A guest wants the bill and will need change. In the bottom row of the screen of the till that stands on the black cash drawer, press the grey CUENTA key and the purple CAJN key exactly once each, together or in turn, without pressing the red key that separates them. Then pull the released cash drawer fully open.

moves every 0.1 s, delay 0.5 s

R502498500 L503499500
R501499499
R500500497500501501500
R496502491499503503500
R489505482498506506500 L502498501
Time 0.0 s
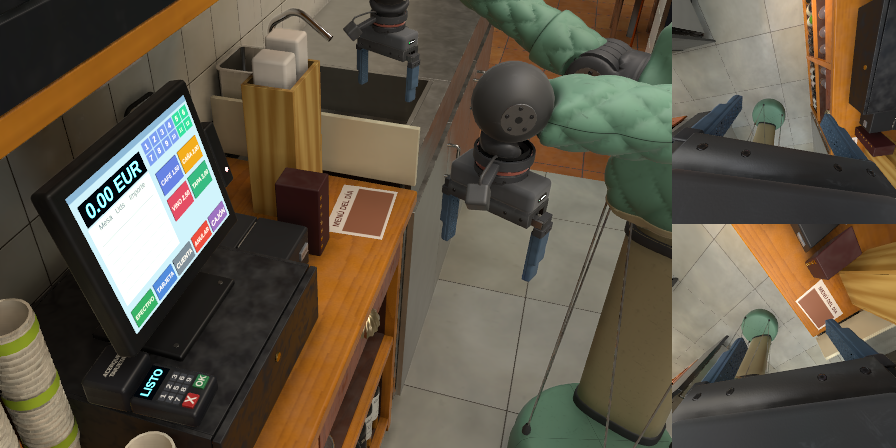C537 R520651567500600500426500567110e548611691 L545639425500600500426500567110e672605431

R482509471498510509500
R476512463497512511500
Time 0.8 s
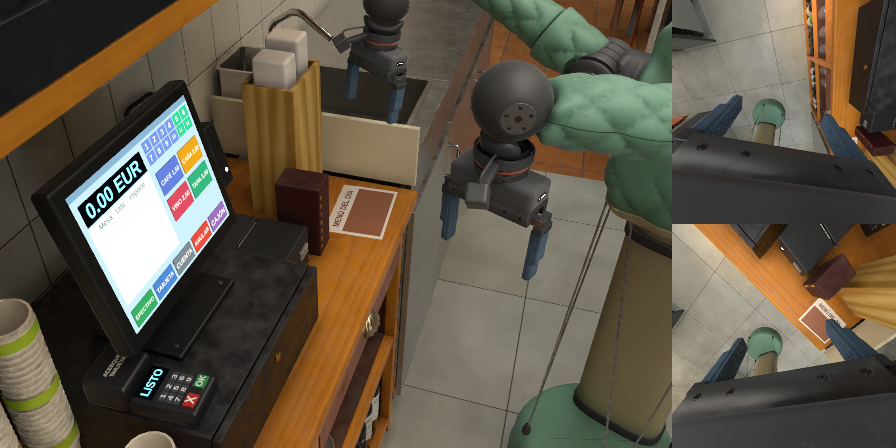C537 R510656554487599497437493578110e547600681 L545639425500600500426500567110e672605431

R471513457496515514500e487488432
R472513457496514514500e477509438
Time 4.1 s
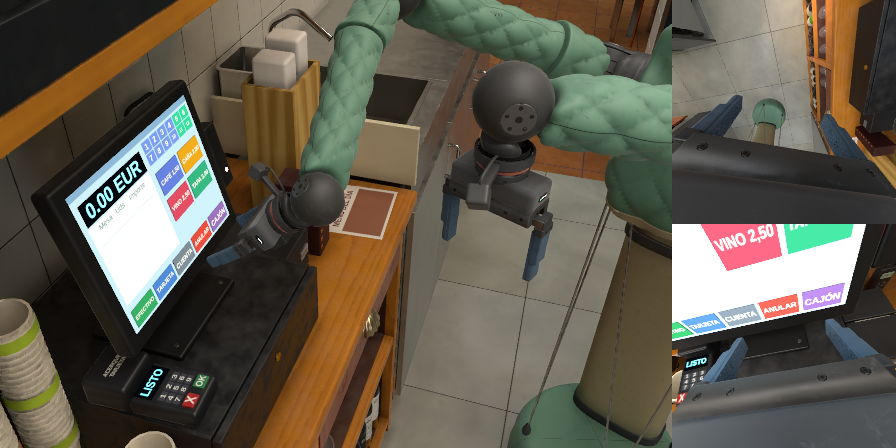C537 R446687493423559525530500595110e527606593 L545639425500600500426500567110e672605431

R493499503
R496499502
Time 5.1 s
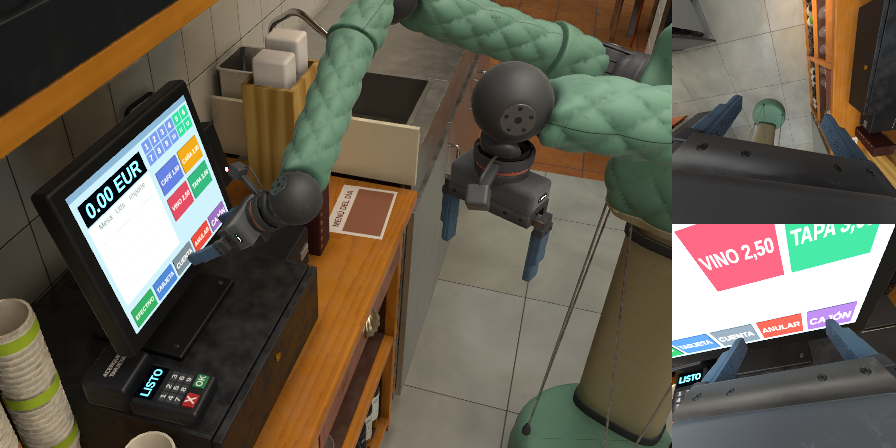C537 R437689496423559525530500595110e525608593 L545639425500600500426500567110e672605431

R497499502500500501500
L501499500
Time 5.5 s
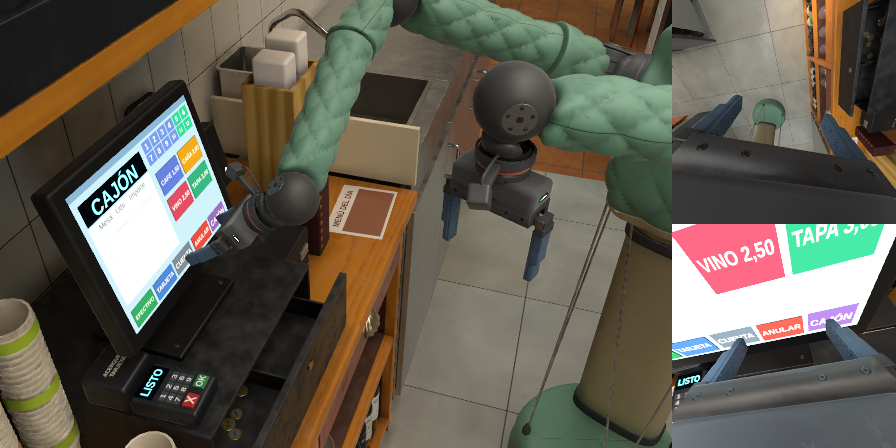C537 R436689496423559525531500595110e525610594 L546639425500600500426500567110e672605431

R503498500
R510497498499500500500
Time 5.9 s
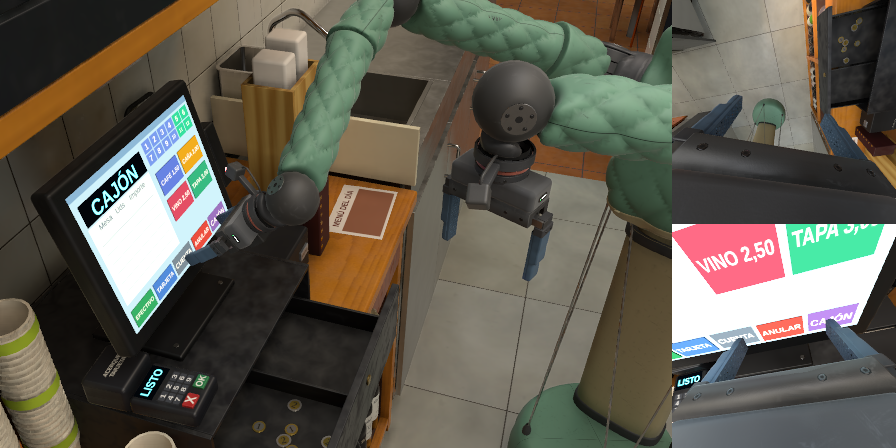C537 R436689496423559525531500595110e525610593 L545639425500600500426500567110e671605431

R548512489496500487500 L505497500
R548518490494500484500
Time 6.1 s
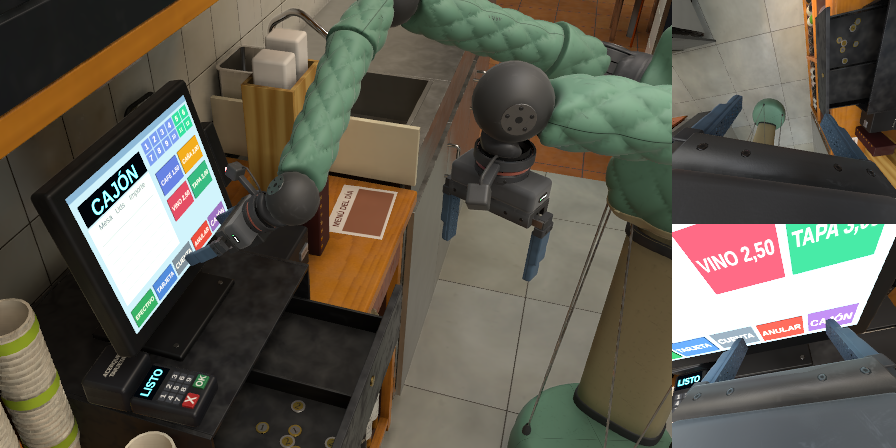C537 R436689496423559525531500595110e525610593 L545639425500600500426500567110e671605431

R547522491494500482500
R545523491494500482500e492521496
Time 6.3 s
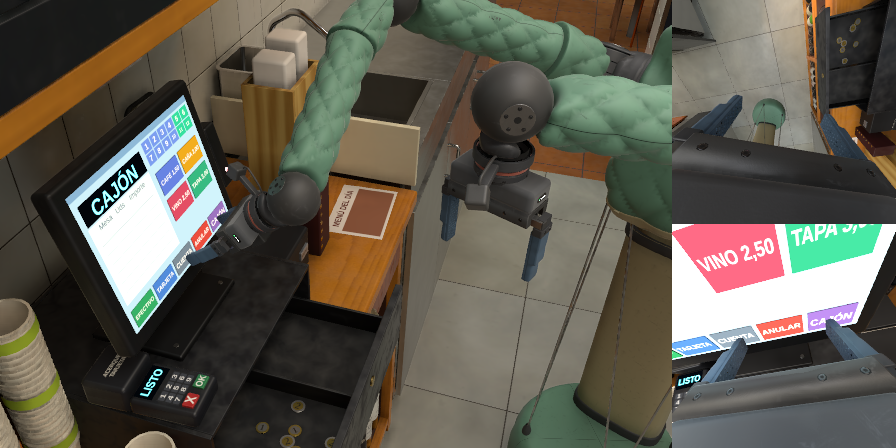C537 R437690496423559525531500595110e525609594 L545639425500600500426500567110e672605431

R545524490494500482500e491524496 L500500501
R545524491494500481500
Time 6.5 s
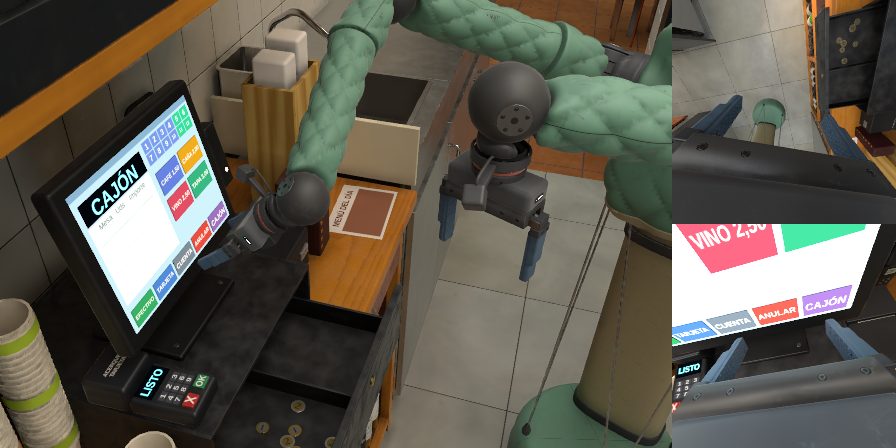C537 R444691494427564524531500595110e525608595 L544639425500600500426500567110e672605431

R545521491494500482500
R547521490494500482500
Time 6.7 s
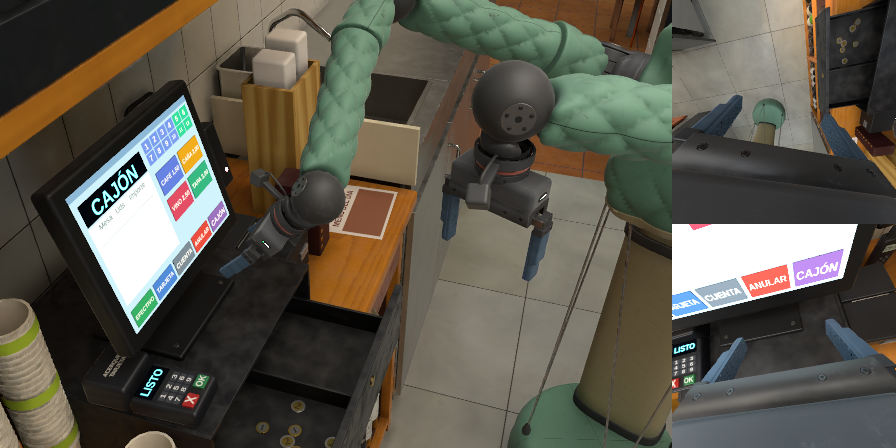C537 R454695492434572521531500595110e525609596 L545639424500600500425500567110e673604431

R549522489494500482500e492525494
R548524490494500482500e494520490
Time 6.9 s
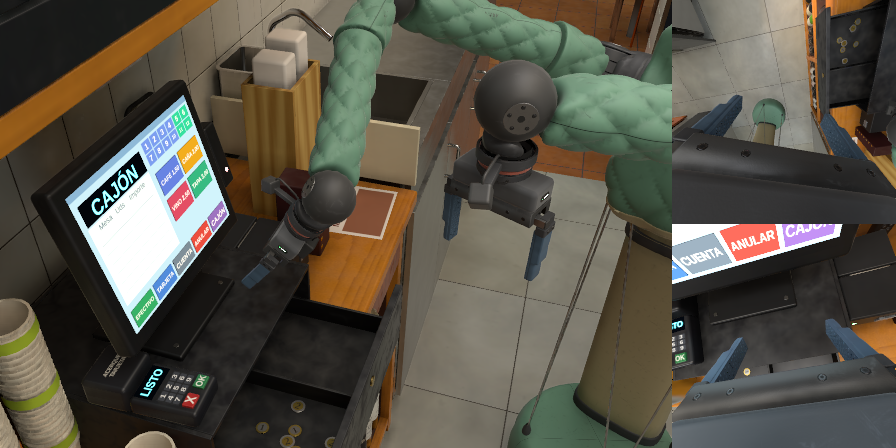C537 R463700490444581518531500595110e524611598 L546639424500600500425500567110e672605431

R545530490495500484500e497514483
R542533488495500487500
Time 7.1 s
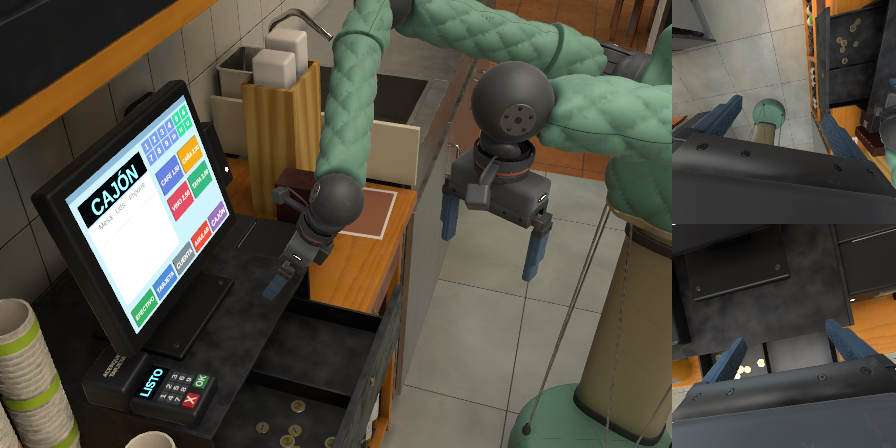C537 R472705488455588514531500595110e522614600 L545639425500600500426500567110e672605431

R540534488497501490500
R536527489498500494500e499515477
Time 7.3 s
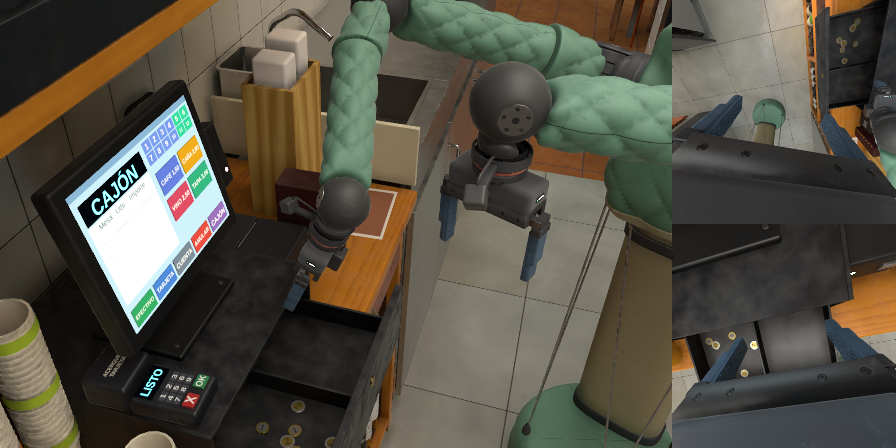C537 R481710486467594511530500595110e521617600 L545639425500600500426500567110e672605431

R532516491499500497500e501508478
R527504492499500499500e502504480
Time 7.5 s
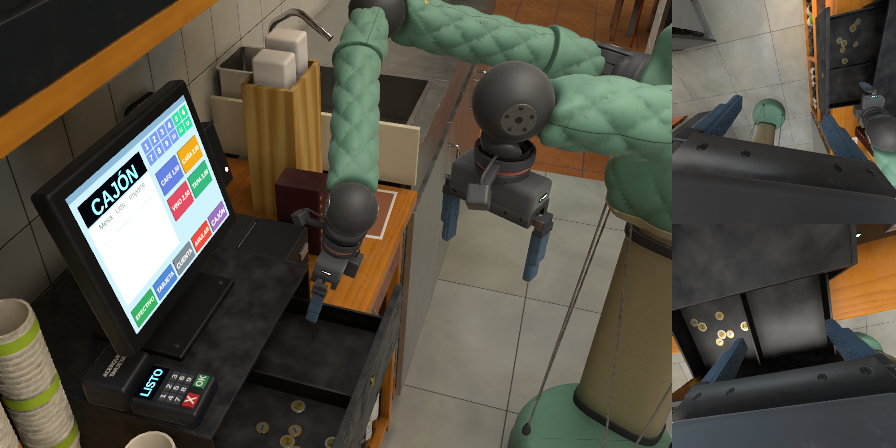C537 R491715484479598507530500595110e520620601 L545639424500600500425500567110e672605431

R527497492
R529498492
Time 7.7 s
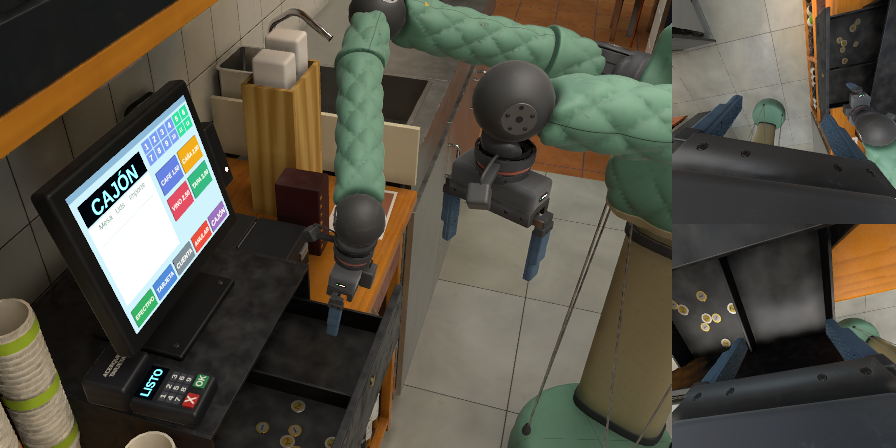C537 R500723482489599504530500595110e519621599 L545639425500600500426500567110e672605431

R532498491
R532498490
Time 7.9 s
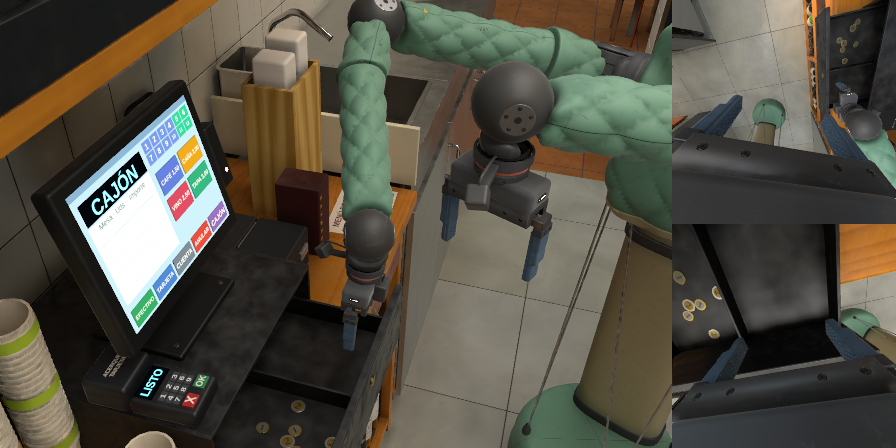C537 R507729479494600502531500595110e519623596 L545639425500600500426500567110e672605431

R527498491
R522498493e501507483
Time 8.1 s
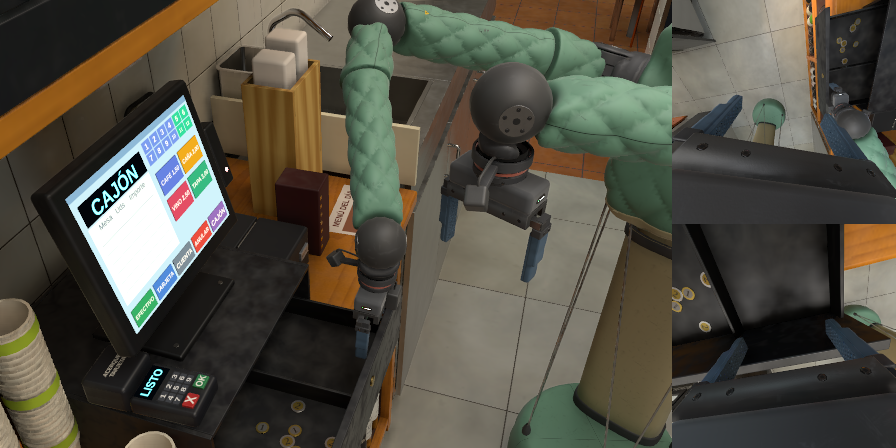C537 R512731478495600502531500595110e520623594 L545639424500600500426500567110e672605431

R515498496
R509498498
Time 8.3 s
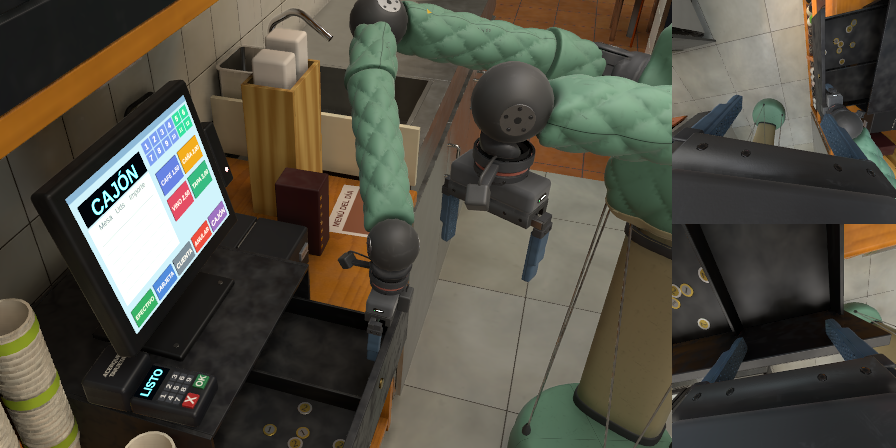C537 R518731476495600502531500595110e521621592 L545639425500600500426500567110e672605431

R507498499
R507498499
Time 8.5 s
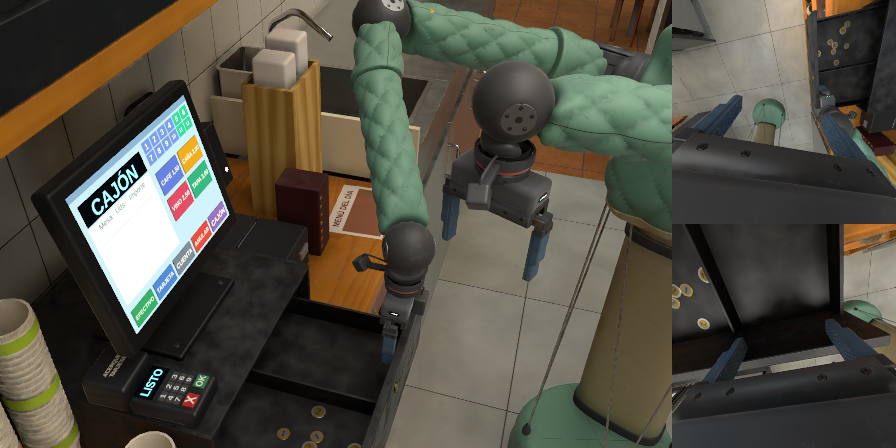C537 R524731474495600502531500595110e522620589 L545639425500600500426500567110e672605431

R506498499
hold
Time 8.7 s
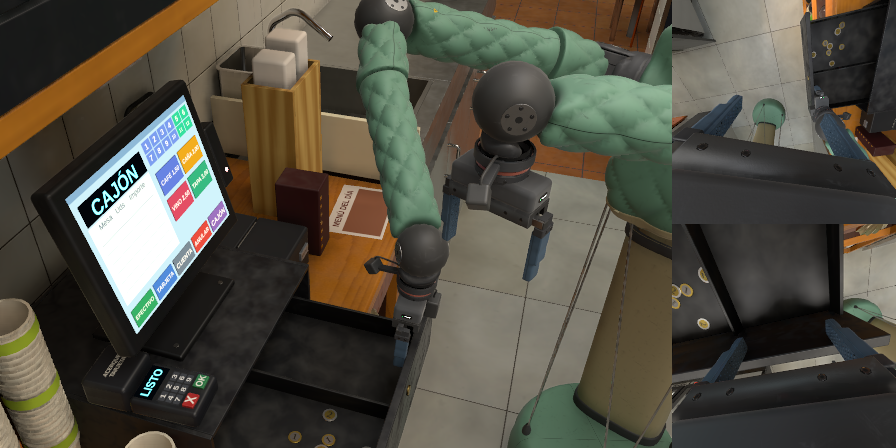C537 R529731473495600502531500595110e522619586 L545639425500600500426500567110e672605431

hold
R503496500
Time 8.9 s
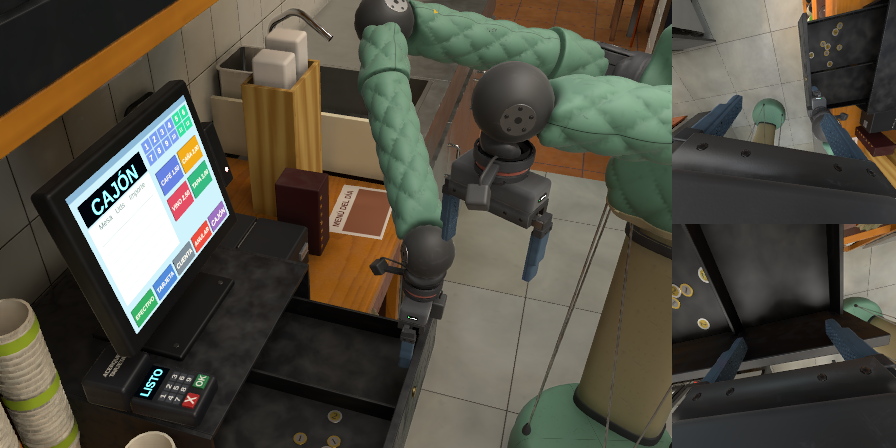C537 R531731472495600502531500595110e523619586 L545639425500600500426500567110e672605431

R502492500
R501480501
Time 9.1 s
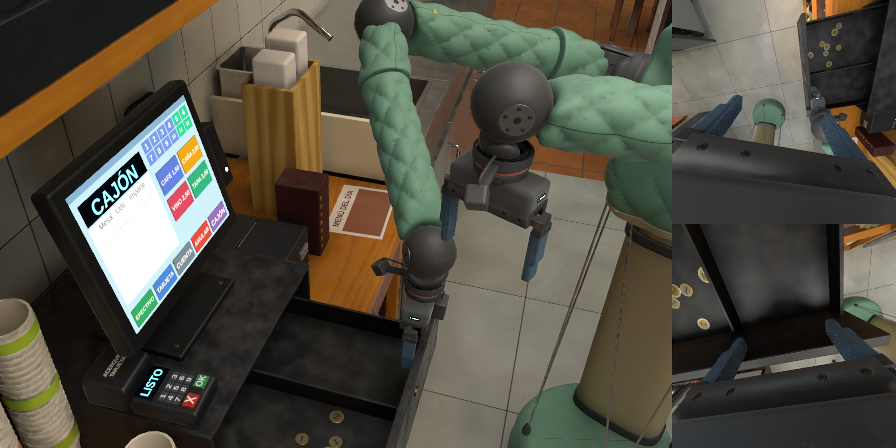C537 R531731472495600502531500595110e523619585 L545639425500600500426500567110e672605431

R500467501
R501455501e503491503
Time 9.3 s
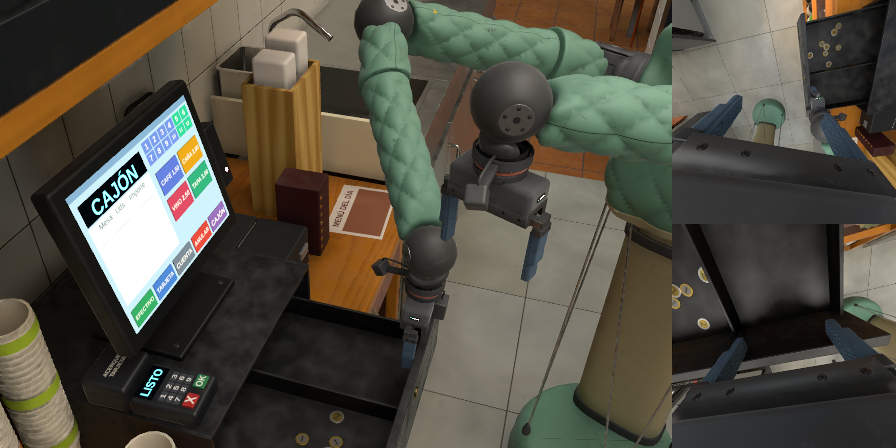C537 R531731472495600502531500595110e523619585 L545639425500600500426500567110e672605431

R502450500e504490503
R503453500e504490500
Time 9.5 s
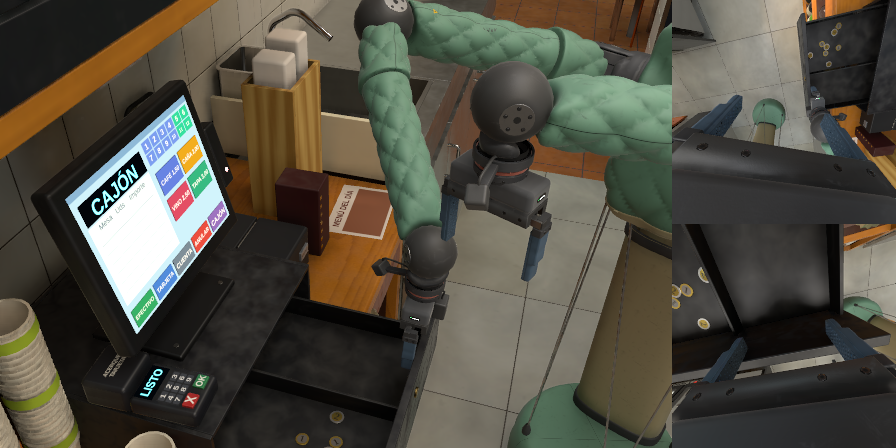C537 R531731472495600502531500595110e523619585 L545639425500600500426500567110e672605431

R503461499e504492497
R503476499
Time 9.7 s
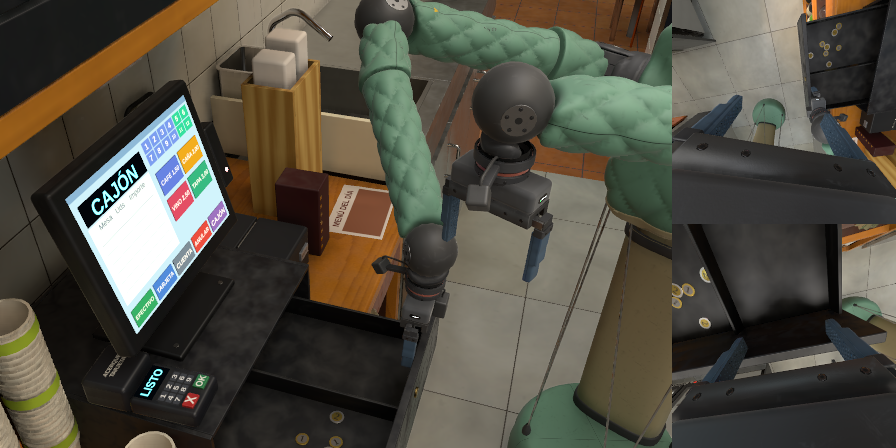C537 R531728472495600502531500595110e523617586 L545639424500600500425500567110e673604431

R503487499
hold
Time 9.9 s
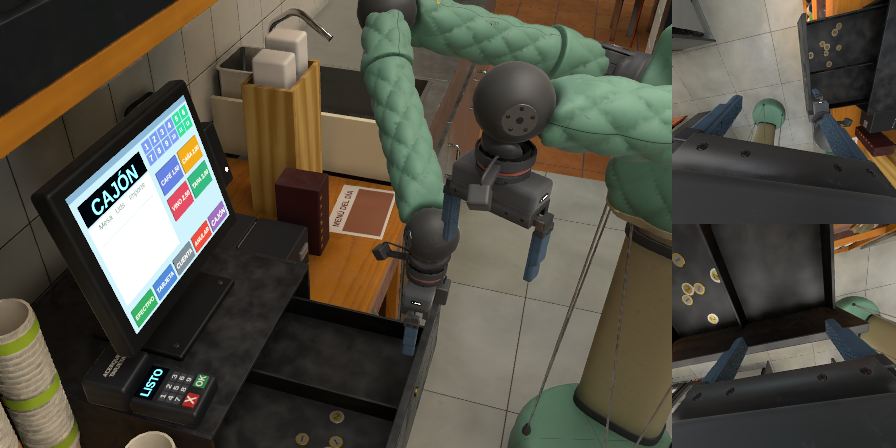C537 R531719472495600502531500595110e524614589 L545639424500600500426500567110e672604431

R502497500
hold
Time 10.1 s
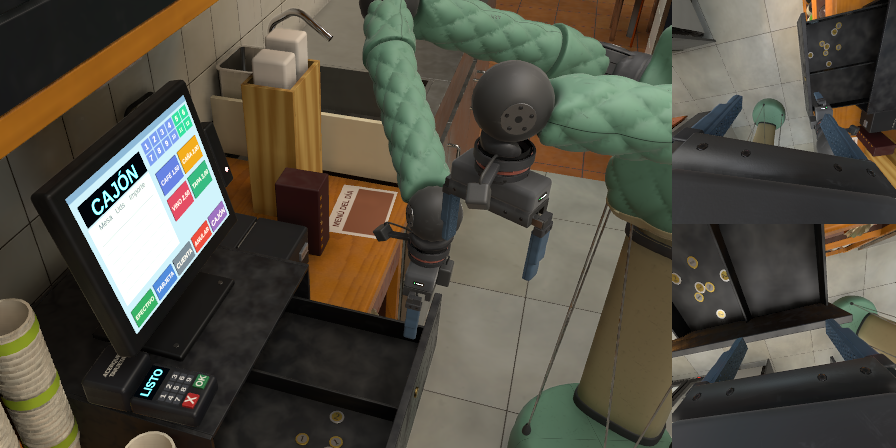C537 R532709472495600501531500595110e525610591 L545639425500600500426500567110e672605431

hold
hold
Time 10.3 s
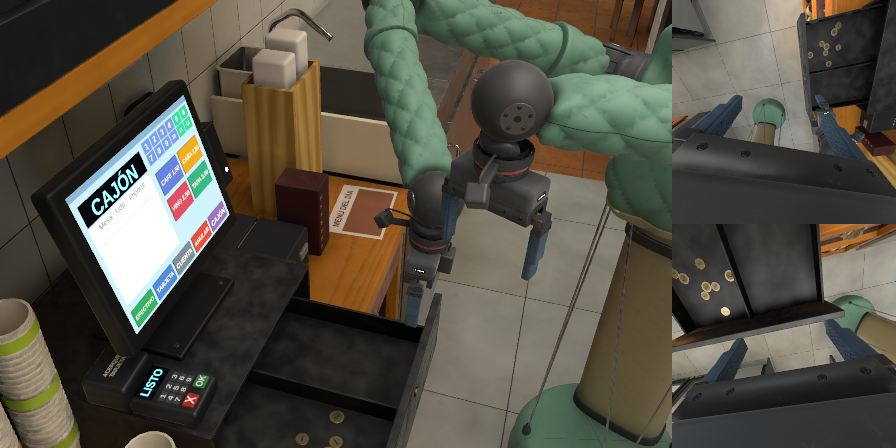C537 R532704472495600501531500595110e526608592 L545639425500600500426500567110e672605431

hold
R503498499
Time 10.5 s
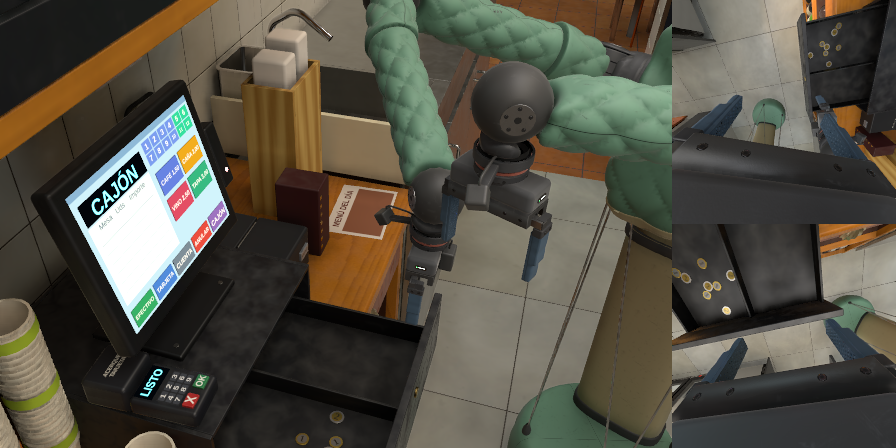C537 R532703472495600502531500595110e526607592 L545639424500600500426500567110e672605431

hold
hold
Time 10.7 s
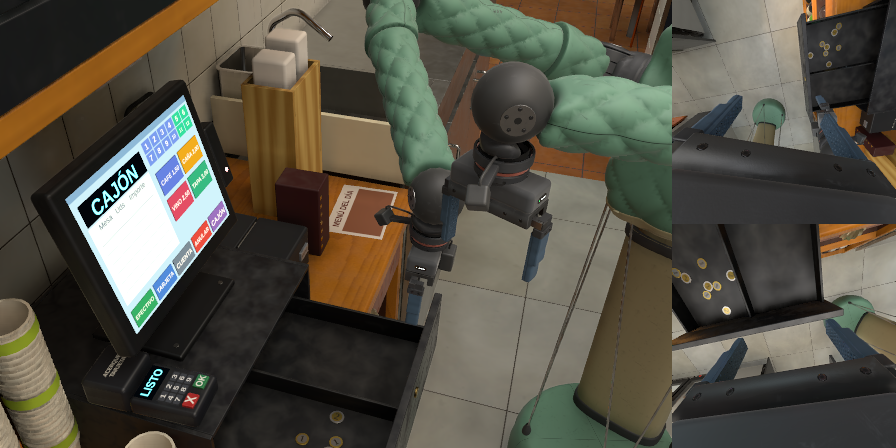C537 R532703472495600502531500595110e526607592 L545639424500600500426500567110e672605431

hold
hold
hold
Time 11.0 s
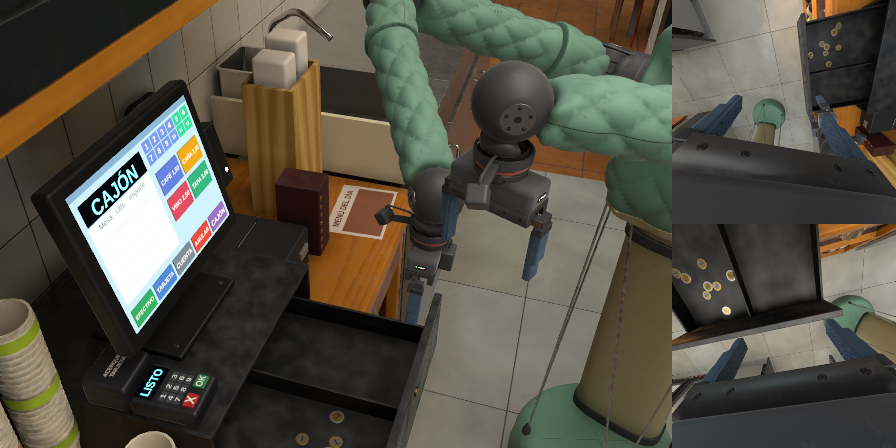C537 R532703472495600502531500595110e526607592 L545639425500600500426500567110e672605431

hold
hold
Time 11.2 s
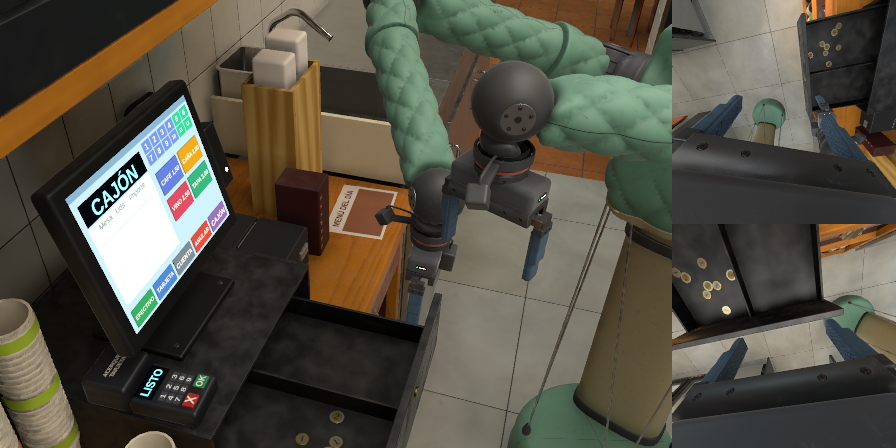C537 R532703471495600502531500595110e526607592 L545639425500600500426500567110e672605431

hold
R503499500
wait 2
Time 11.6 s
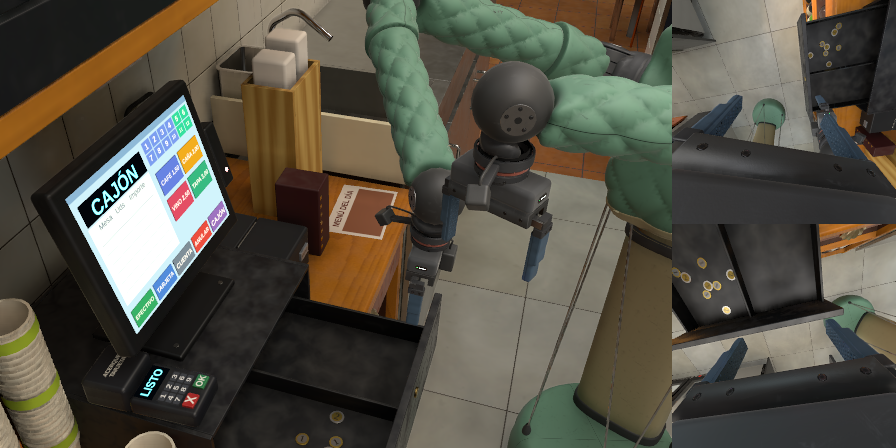C537 R532703471495600502531500595110e526607592 L545639425500600500426500567110e672605431

hold
hold
hold
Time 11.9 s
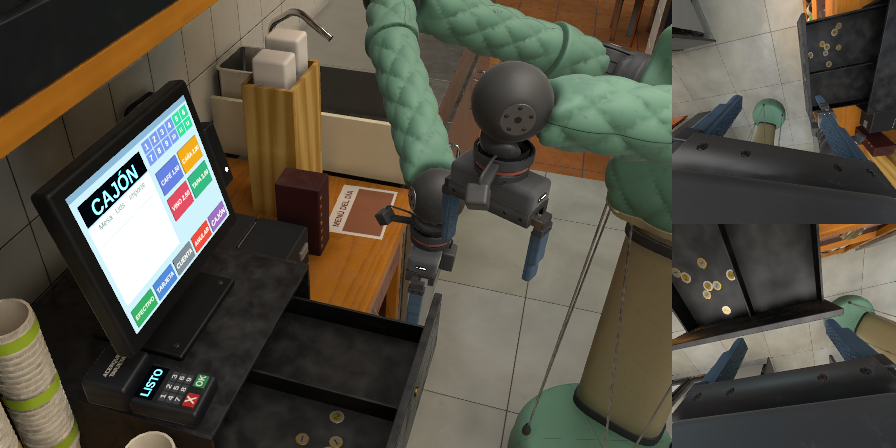C537 R532703471495600502531500595110e526607592 L545639425500600500426500567110e672605431

hold
hold
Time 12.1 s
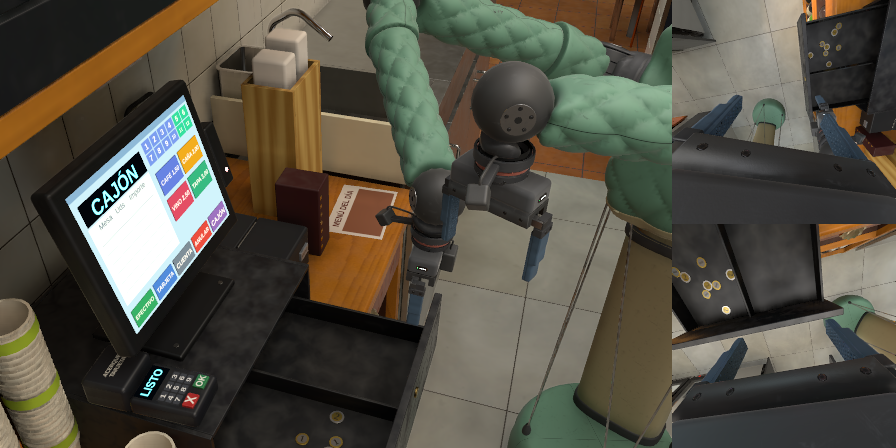C537 R532703471495600502531500595110e526607592 L545639424500600500426500567110e672605431

hold
hold
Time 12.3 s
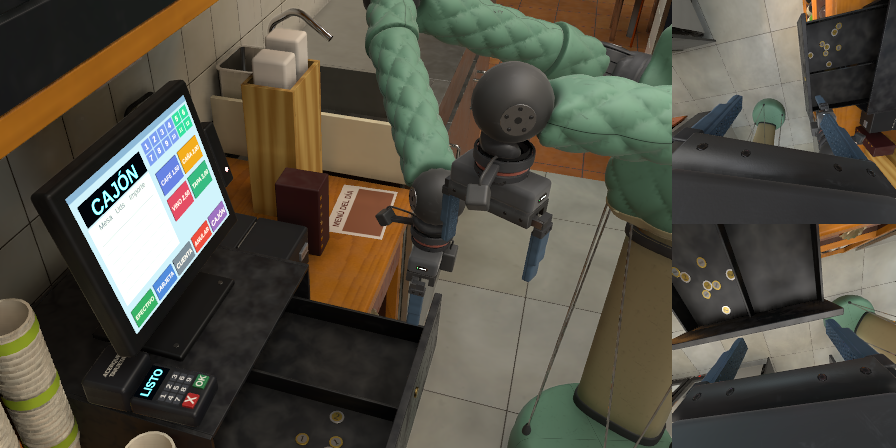C537 R532703471495600502531500595110e526607592 L545639424500600500426500567110e672605431

hold
hold
